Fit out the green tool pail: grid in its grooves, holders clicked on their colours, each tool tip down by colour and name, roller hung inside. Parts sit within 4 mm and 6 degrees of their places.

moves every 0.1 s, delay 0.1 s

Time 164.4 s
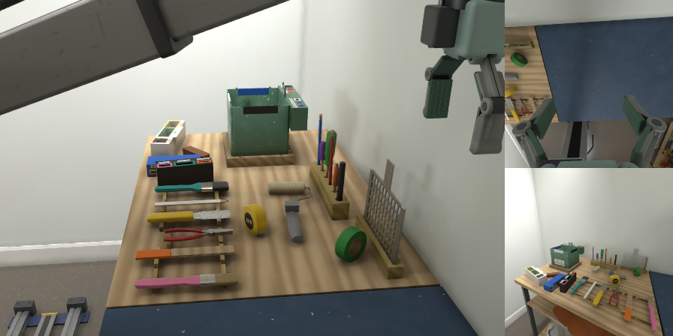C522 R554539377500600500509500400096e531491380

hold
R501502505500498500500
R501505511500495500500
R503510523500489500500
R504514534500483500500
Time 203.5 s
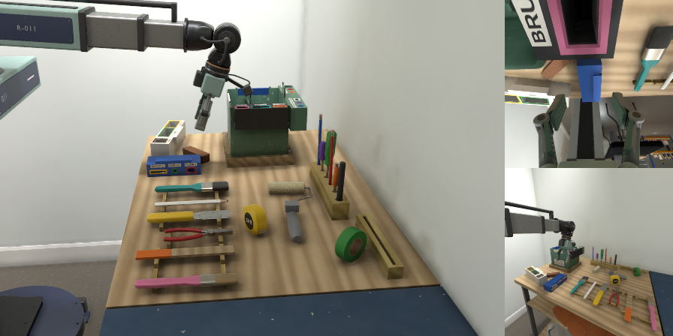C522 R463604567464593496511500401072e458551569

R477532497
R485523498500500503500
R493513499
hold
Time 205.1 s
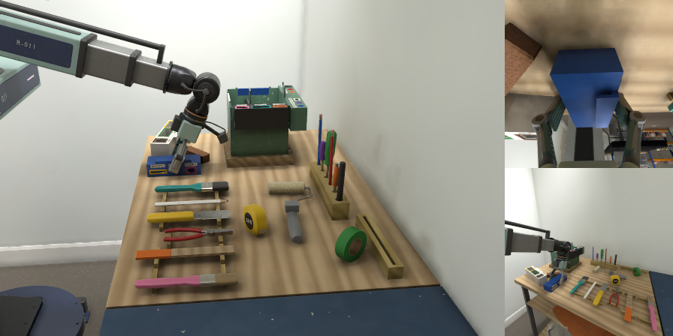C522 R448629565458591496511500401070e448570567

R500500500500500500460
R500500500500500500460
R500500500500500500490
R500499500500500500490
R500492500500500500490
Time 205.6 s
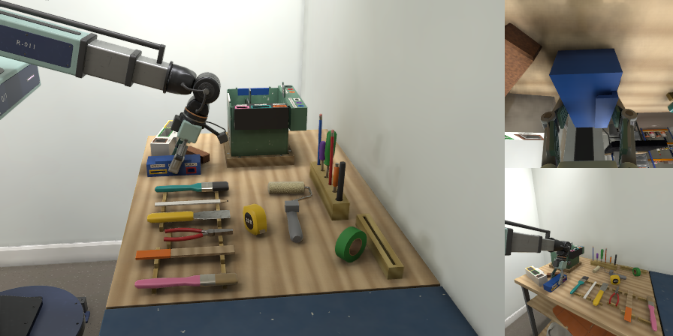C522 R448629565458591496511500401057e448570567

R501484499500500499500
R506476495500500495500
R513472490501500489500
R523473482502500480500
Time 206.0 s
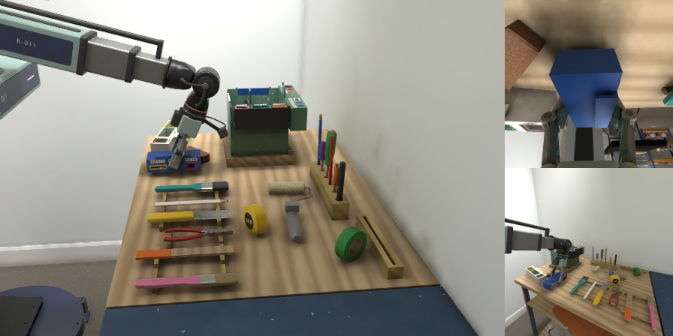C522 R449624565460592496511500401057e448566567

R532475475503500472500
R538477470503501466500
R540478468504501463500
R542477467504500462500
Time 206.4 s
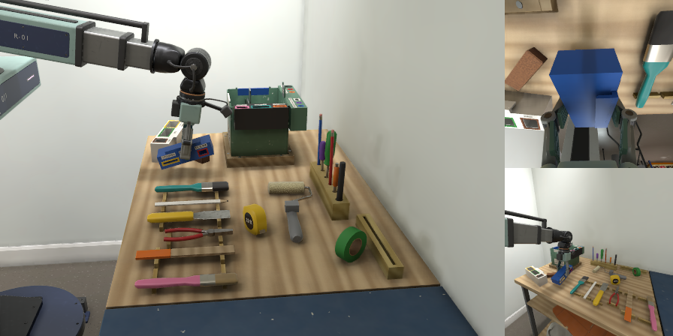C522 R461614556494600500510500401057e438552556

R542476467503500462500
R542476468503500462500
R542476468503501462500
R542478471504501462500
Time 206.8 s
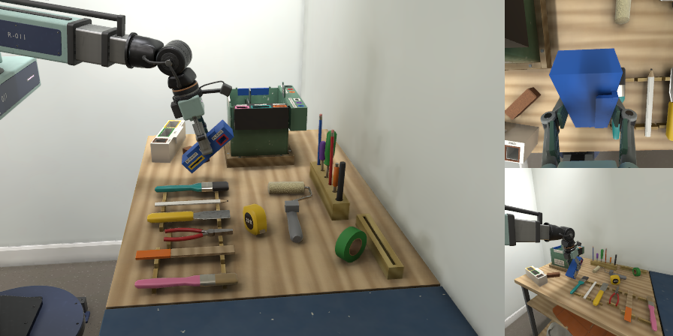C522 R476606544539592504511500401057e428550545

R542483476504501463500
R538496491503501466500
R535509506503501469500
R530518515502501474500
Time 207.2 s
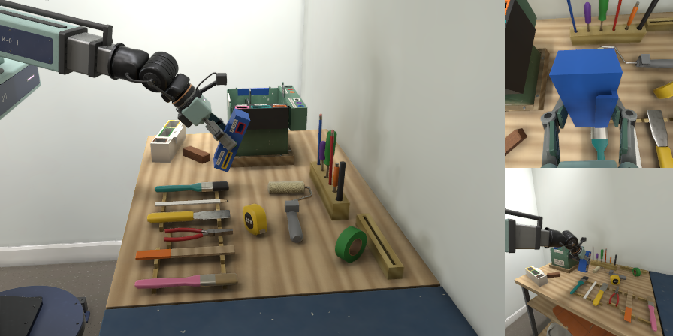C522 R490601538574567508510500401057e424560540

R523521516502501480500
R517521515501501485500
R513521514501500488500
R508521509
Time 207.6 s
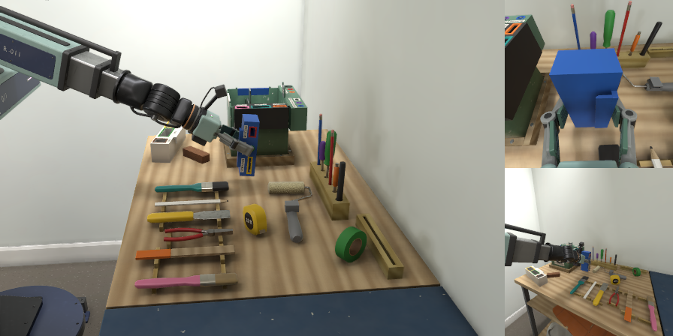C522 R498607543587548508509500400057e425571543

R504519504500500496500
R501513502
hold
R500502500
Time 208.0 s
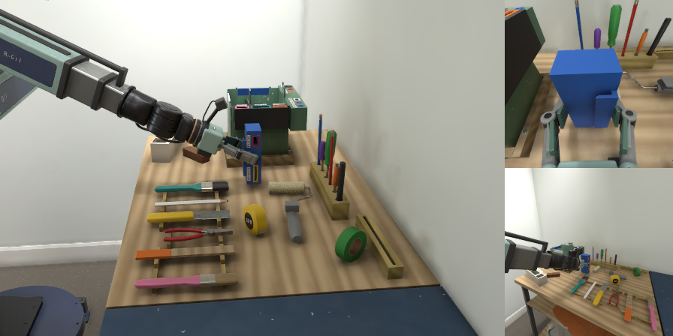C522 R500614545591542508509500400057e426580545

hold
hold
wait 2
R500502500
R500504499
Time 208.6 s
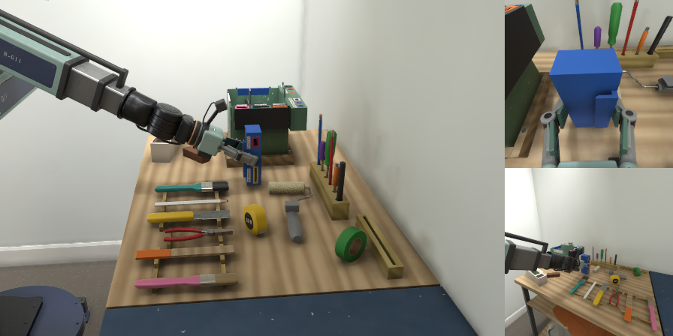C522 R500614545590542508509500400057e426580545

R500506499
R500506499
R500506500
hold
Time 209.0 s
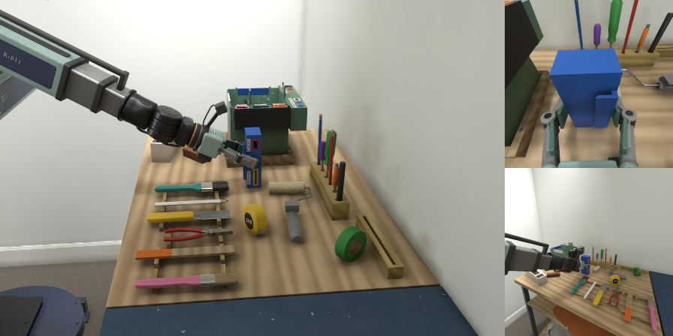C522 R500616545590542508509500400057e426582545

hold
R500502500500500501500
hold
R500500500500500500500
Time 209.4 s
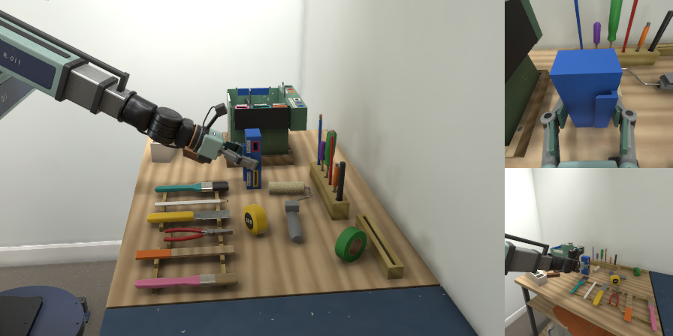C522 R500617545590542508509500400057e426583545

hold
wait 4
R500500500500500500518
hold
hold
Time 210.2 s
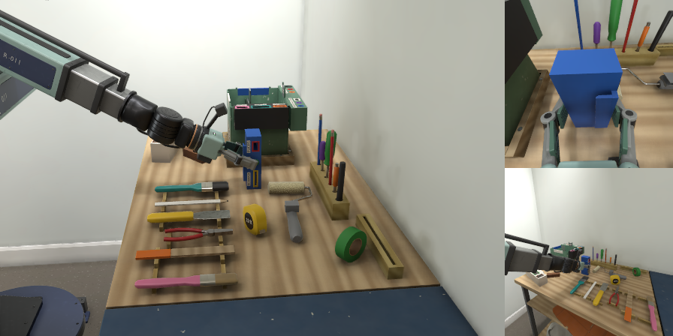C522 R500617545591542508509500400065e426583545

hold
R498500500
R493497499
R485493499
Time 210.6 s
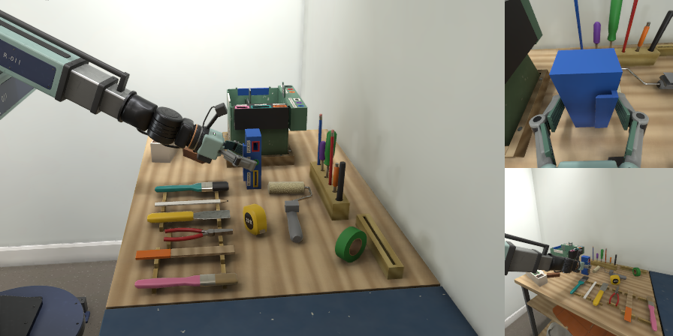C522 R500617545591542508509500400075e425582545

R476488498
R471486496500498501500
R474486490499491501500
R480487484498483502500
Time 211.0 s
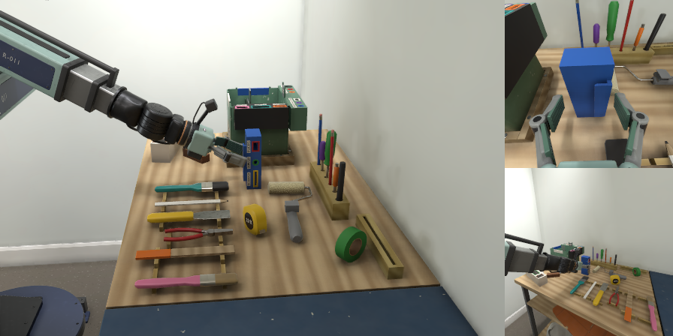C522 R491613544590542510511500401075e417578542

R488490479496475503500
R492491476495470504500
R496493474495467504500
R497493475495466505500
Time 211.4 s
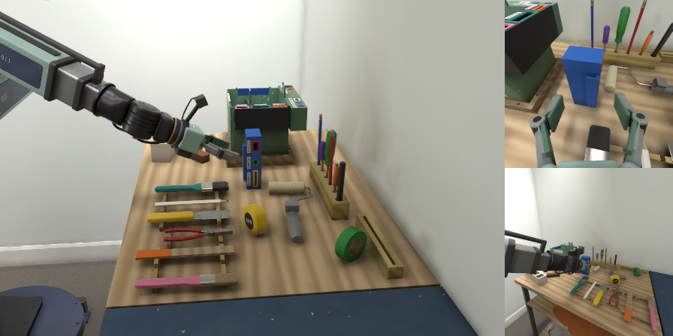C522 R487609537582546534540496409075e420573523

R501494478495465505500
R504494482495465504481
R510496486496465504500
R514497490496465504500
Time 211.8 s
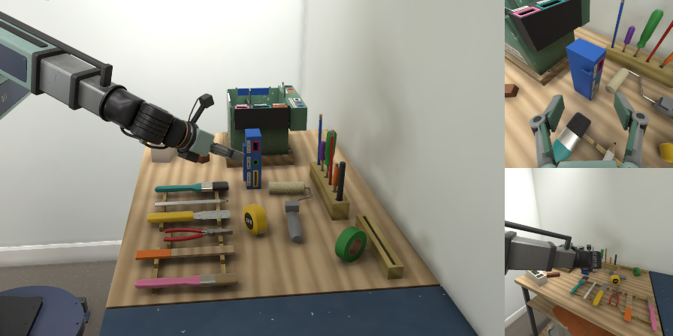C522 R487607529558553561575494434073e435569504

R519498494495465505500
R522499497495465504500
R525499500495466504500
R525500501496468504500
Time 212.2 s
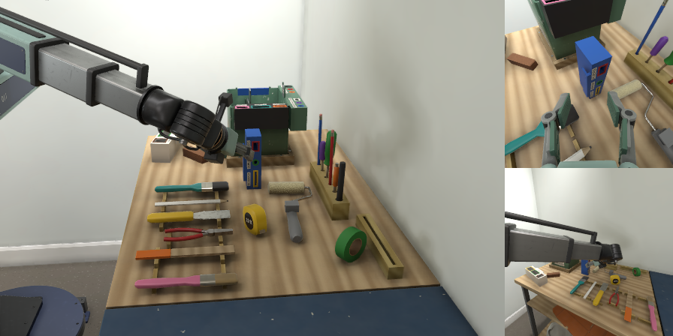C522 R494606527525560576596496471056e461566494

R522500502496472504500
R518501502497477503500
R511504506498485502500
R506507508499492501500
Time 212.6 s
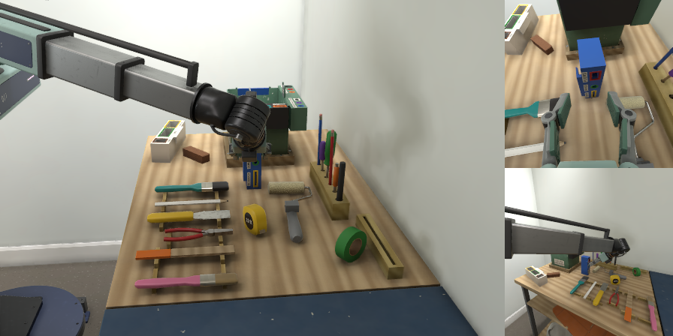C522 R502606527497564577600499504056e482565494

R501506508
hold
hold
hold
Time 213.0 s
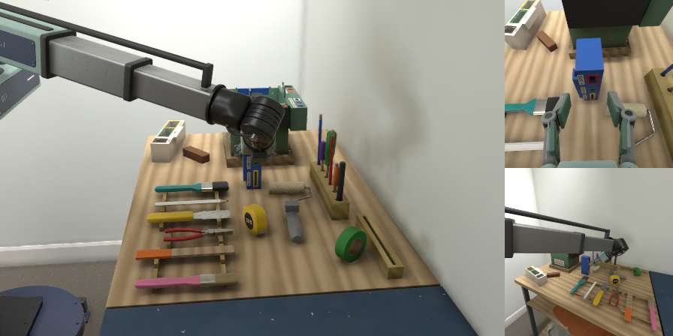C522 R502608530493564576600500509056e484567496

R500504505
R499509511
R498515519
R497519522
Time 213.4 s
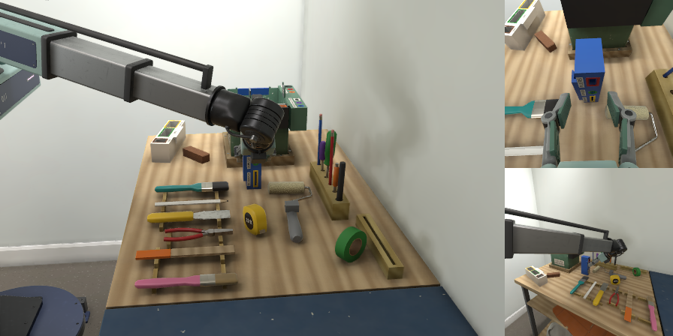C522 R502611533493564576600500509056e483569499

R497518521
R498514517
R499508510
R500504504500500500460
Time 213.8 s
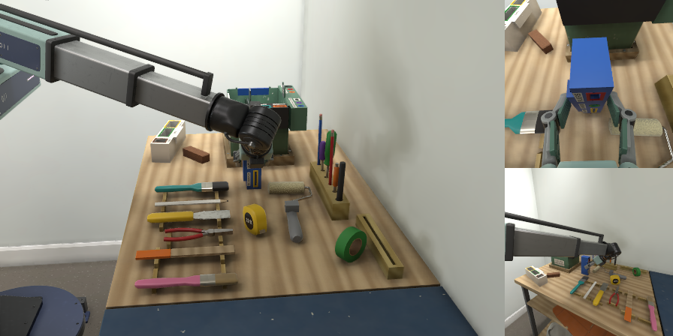C522 R501616539493564576600500509056e482574504

R500501501500500500460
R500500500500500500460
R500499500500500500460
R500498500500500500490
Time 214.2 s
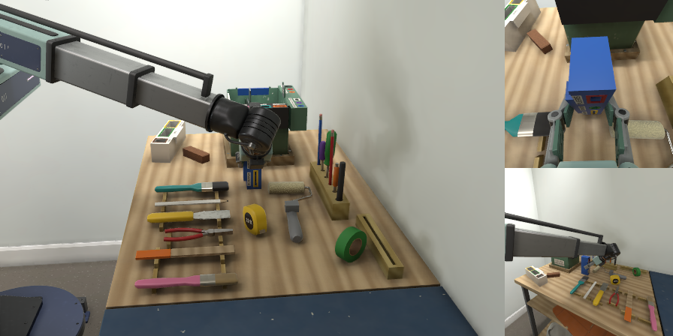C522 R501616539493564576600500509044e482574505

R500492500500500500490
R500484500500499500490
R500473502499498499500
R500463505498497498500
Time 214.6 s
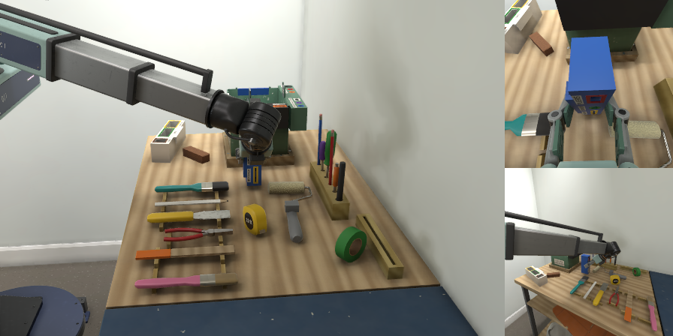C522 R501611540493565576600500510044e482569505

R500451510495494495500
R500443515492491493500
R500436519490488491500
R500434520490487490500
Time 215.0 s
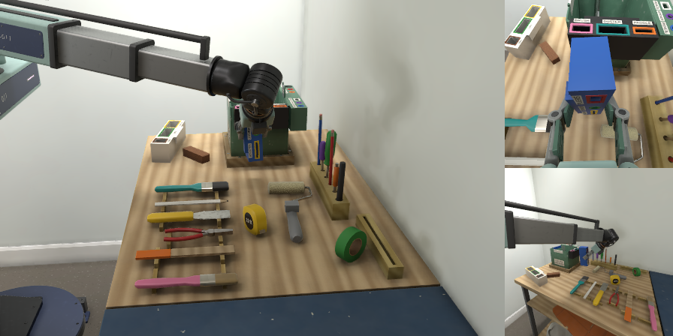C522 R501592544491572569598493520044e483549513

R500432522490486489500
R500433524489486488500
R500438532487484486500
R500447542486483483500
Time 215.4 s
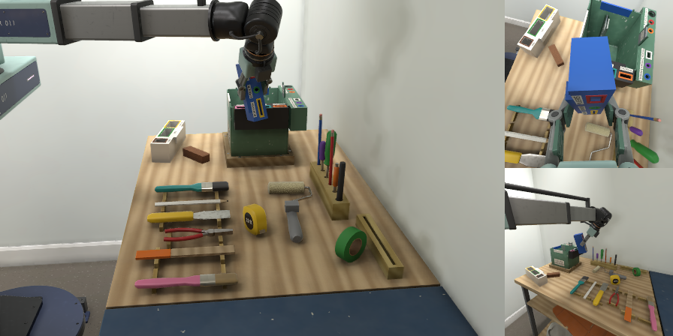C522 R501568553491582556591484538044e482523527

R501461553485481480500
R501475561484481478500
R500489567484480477500
R500498570484480476500
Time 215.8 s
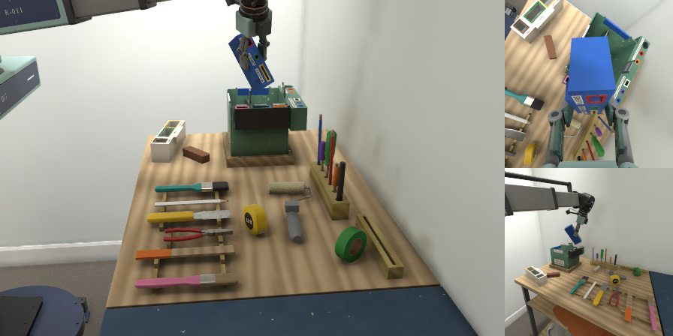C522 R502558570501592540576474560044e478510546

R500503571484480475500
R500503571484481475500
R500503571484481475500
R500503572484481475500
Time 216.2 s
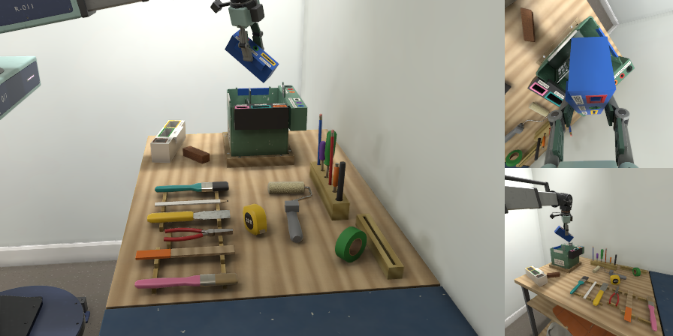C522 R502559599524595521546470584044e464509584

R501504572484480475500
R500505569484480475500
R499514558483480477500
R497526544483480478500
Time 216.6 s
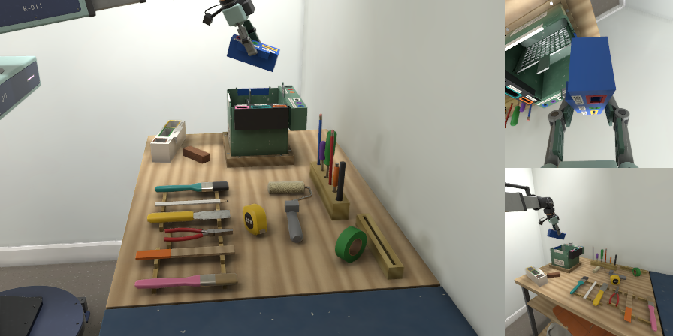C522 R502561623548587511515480597044e451515609

R496538525483482482500
R495545510485484485500
R496546501489489490500
R497542499494494494500
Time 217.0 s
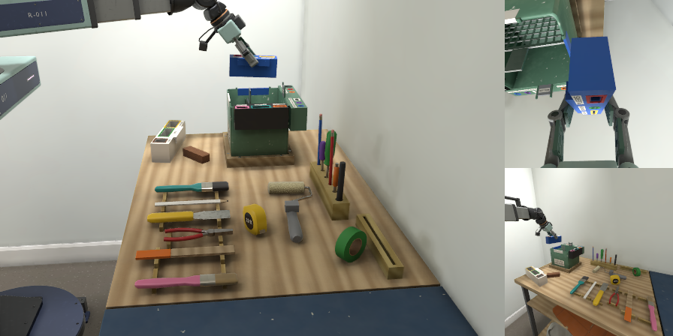C522 R501575630563577507493498600044e442532616

R499533499497497498500
R499524500499499500500
R500514500
hold
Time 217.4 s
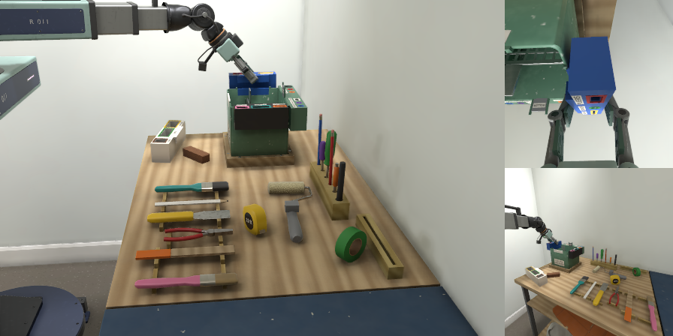C522 R500585630564576506490500600044e441541616

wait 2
R500500499
R500501497
R500502496
R500503495
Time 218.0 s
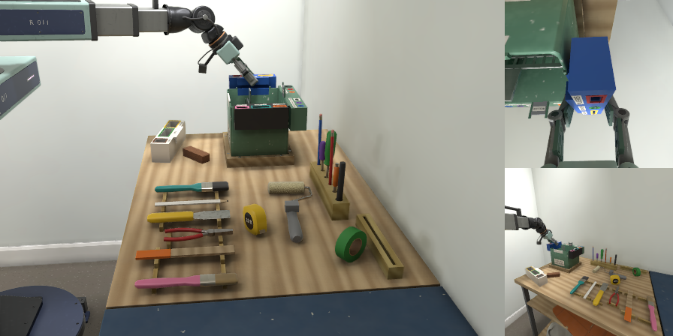C522 R500586629564577506490500600044e441541616

R500504496
R500505497
R500506499
R500507500
